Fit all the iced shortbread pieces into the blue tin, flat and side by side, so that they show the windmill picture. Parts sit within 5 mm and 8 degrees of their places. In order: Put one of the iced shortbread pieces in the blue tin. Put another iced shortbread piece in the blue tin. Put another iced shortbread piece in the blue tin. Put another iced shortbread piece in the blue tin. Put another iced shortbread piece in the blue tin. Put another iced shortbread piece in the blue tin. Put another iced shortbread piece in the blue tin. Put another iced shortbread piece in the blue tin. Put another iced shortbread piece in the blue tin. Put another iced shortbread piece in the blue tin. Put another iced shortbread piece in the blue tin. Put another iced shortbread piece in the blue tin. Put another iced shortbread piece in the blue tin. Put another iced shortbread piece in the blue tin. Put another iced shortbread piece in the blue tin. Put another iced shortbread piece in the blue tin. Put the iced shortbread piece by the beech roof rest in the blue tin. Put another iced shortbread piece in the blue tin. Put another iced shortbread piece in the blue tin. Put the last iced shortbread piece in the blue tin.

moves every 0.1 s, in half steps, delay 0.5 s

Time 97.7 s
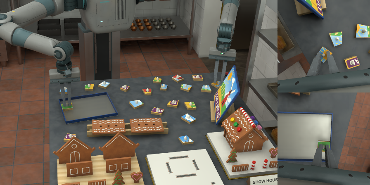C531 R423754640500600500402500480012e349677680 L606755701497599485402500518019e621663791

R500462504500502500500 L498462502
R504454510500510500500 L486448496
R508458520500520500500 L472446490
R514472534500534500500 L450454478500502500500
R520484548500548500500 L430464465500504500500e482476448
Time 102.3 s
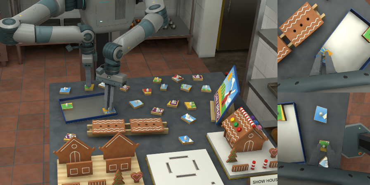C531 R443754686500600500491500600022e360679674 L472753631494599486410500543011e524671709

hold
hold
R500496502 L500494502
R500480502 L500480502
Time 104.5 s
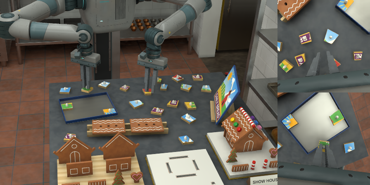C531 R443744662500600500406500534011e359673674 L521746663497600492409500543022e575656728

R500514472498456500500 L603506571
R500508482 L576512553504500496500
R500502492500486500500 L554516538
L528514524502500498500
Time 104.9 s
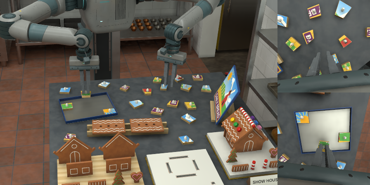C531 R443744651500600500401501485011e361673673 L544746678498600496409500542022e594654743

hold
R500498502 L504502504
hold
hold
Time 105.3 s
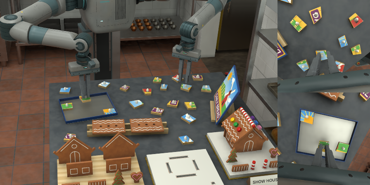C531 R444747647500600500408500462011e362674673 L561747690499600499409500542022e606655758

hold
hold
hold
L502498502
hold
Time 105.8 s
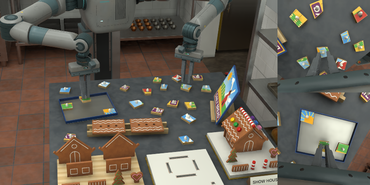C531 R444747646500600500408500461011e363674672 L564749691500600499409500542022e608656761

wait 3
R500510502 L500508502
R498520502 L500516502e496506492
R498530502 L500524502
R500532502 L500526502
R500526502 L500522502
R500518502 L500518502
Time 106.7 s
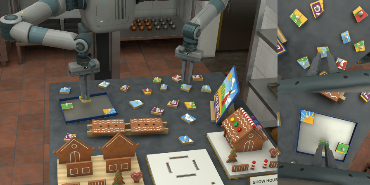C531 R444747646500600500408500461011e363674672 L564749691500600499409500542022e608656761

R500510502 L500510502
R500504502500500500511 L500506502500500500488
hold
R500500502
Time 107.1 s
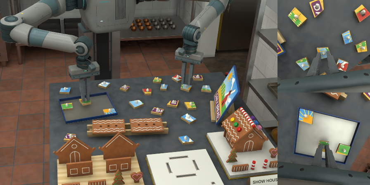C531 R443751646500600501408500461011e363676672 L564752691500600499409500542022e608657760

L500500502500500500497
hold
hold
R500494502 L498496502
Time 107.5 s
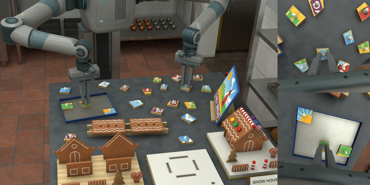C531 R443754646500600500408500461013e363678672 L564755691500600499409500542020e608659760

R500480502 L498482502
R500462504 L496464502
R502456510498498500500 L488448496500504500500
R506460520498496500500 L472444490500508500500
R512472532500494500500 L452452478500512500500e470472464
R518482544500492500500 L432464467500518500500
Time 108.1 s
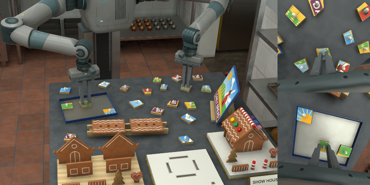C531 R443754646500600501408500461022e363678672 L564755691500600500409500542011e607659760

R525490566500486500500 L404478451500526500500
R531494586500482500500 L379488439500534500500
R537496598500480500500e526496488 L359496431500540500500e401502391
R539498604502480500500 L351498429500542500500
